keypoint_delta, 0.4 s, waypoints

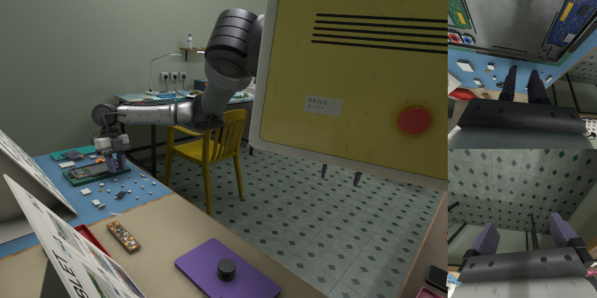R 434 402 843, 0 100 0, 92 0 -40, 94. L -317 418 821, 22 95 -22, 70 0 71, 24. Base. Camera 1310, 3 37 93, 100 -9 0

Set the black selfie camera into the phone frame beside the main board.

R500500500 L500524500500501500500501500 B500500500
